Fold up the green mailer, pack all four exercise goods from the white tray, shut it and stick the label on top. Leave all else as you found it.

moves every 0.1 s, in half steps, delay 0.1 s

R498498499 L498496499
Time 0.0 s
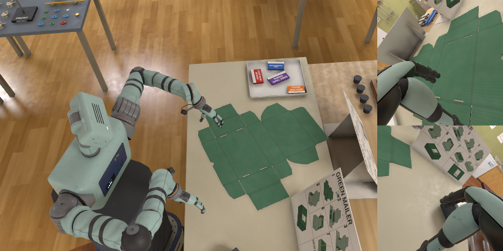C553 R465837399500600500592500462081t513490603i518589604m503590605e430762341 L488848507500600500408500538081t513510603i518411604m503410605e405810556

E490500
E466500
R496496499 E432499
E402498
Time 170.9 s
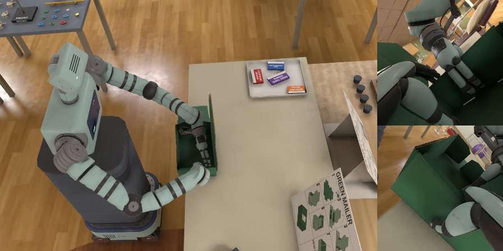C553 R470872451499600499497501600007t513536603i518555605m504556605e408825398 L479861465512589455474546585081t512511603i518412604m504411605e415833553

hold
Li500506502
Li500507502m500499500
Li500507502
Li500506501
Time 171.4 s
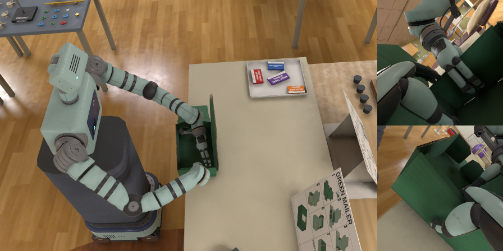C553 R470872451499600499497501600007t513536603i518555605m504556605e408825398 L479861465512589455474546585081t512511603i518416605m503411605e415833553

Li499507502
Li499507502
Li499508502
Li500507501
Li500506501
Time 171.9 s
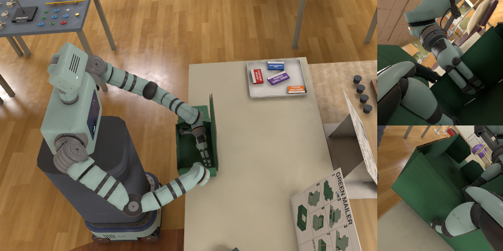C553 R470872451499600499497501600007t513537603i518555605m504556605e408825398 L479861465512588455474547585081t512511603i517418606m503410605e415833553

hold
Li500505500
hold
Li500504500
Li499506501
Li499507502
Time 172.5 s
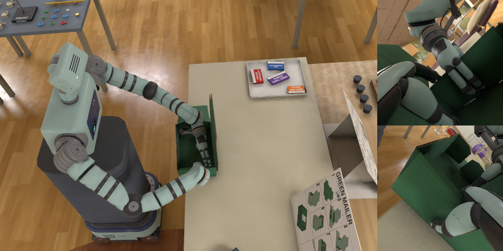C553 R470872451499600499497501600007t513537603i518555605m504556605e408825398 L479861465512588455474547585081t513511603i518418605m503410605e415833553

Li499508502
L498500502i500507501
L498506502
L498512502i500506501
L498516502
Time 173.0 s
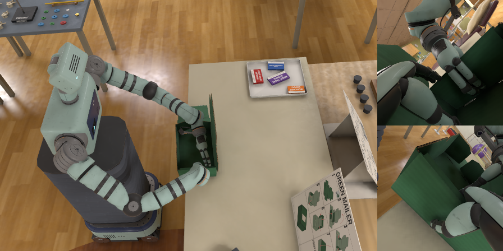C553 R470872451500600499497501600007t513537603i518555605m504556605e408825398 L478861465512588455474547584081t513511603i518418606m503410605e414833553

Rt501505499 L498516502
Rm499498499 L500514500i499510502
L500516500i498512502
Rt501506498 L500518500m500502501
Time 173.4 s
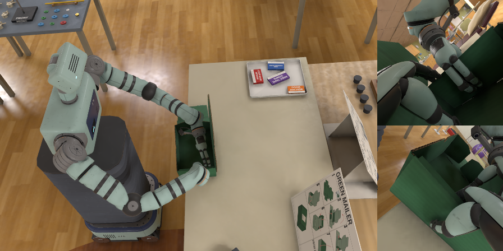C553 R469872451500600499497501600007t513536604i518555605m504555605e408825398 L478863465513588453474548584081t513511603i519414605m504409605e414834553

Rt501507497 L502518500m500503501
L502518500506500502500m500505501
R500496500 L502518500
L502518500i497514503m500507502
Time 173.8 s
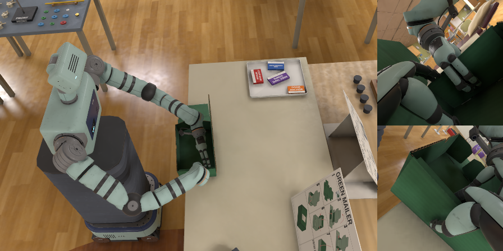C553 R469872451500600499497501600007t513536604i518555605m503555605e408825398 L478863465513587452475549583081t512511603i519412604m504407604e413835552

L502520500
Lm499509502
L502520500i496515503m499510502
L502520500m499512502
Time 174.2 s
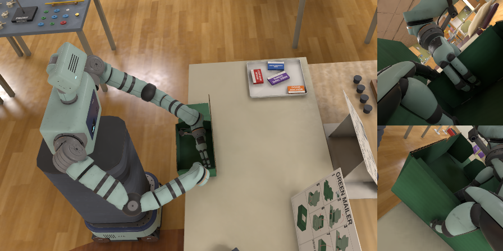C553 R469872451500600499497501600007t513536603i518555605m503555605e408825398 L478864465513587452475550583081t512511603i519411604m504405604e413835552

Lm499513503
L502522500m500514503
Lm500515503
Lm500516503
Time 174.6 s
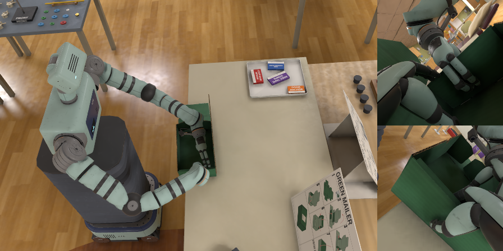C553 R469872451500600499497501600007t513536603i518555605m503555605e408825398 L478864465513586451476550583081t512511603i518411604m503405604e413835552

Li496515503m500517503
Lm500518503
Lm500519503
Rt500506498
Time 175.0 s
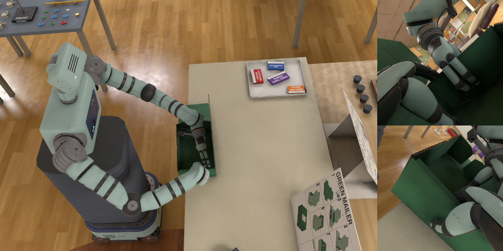C553 R469872451500600499497501600007t513536603i518555605m503555605e408825398 L478864465513586451476551583081t512511603i518411604m503405604e413836552

Lm500520503
Lm500521503
hold
Lm500522502
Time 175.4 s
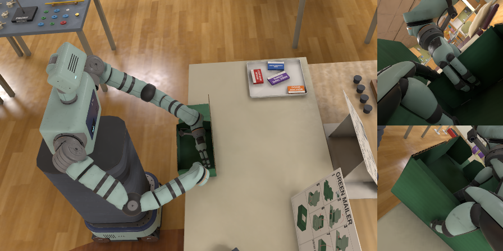C553 R469872451500600499497501600007t513536604i518555605m503555605e408825398 L478864465514586451476551583081t512511603i518412605m503406604e412836552

Lm501522502
Lm501523502
Rt501507498 Lm501523502
Lm501524502
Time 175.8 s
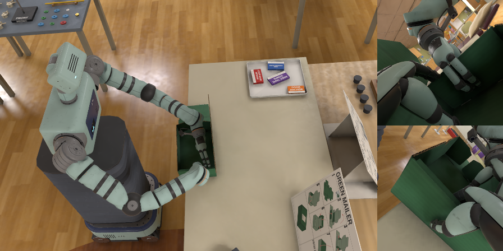C553 R469872451500600499497501600007t513536604i518555605m503555605e408825398 L478864465514586451476551583081t512511603i518413605m503407604e412836552

Rm501498499 Li496513502m501524502
Rt501507497m501497499 Lm501525502
hold
hold
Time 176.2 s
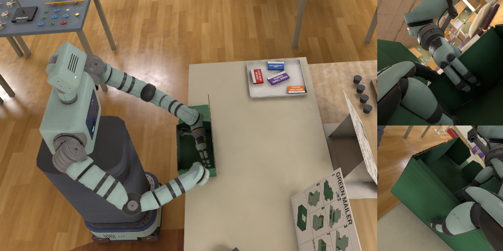C553 R469872451500600499497501600006t513536604i518555605m503555605e408825398 L478864465514586451476551583081t512511603i518414605m503408605e412836552

Lm501525501
hold
hold
hold
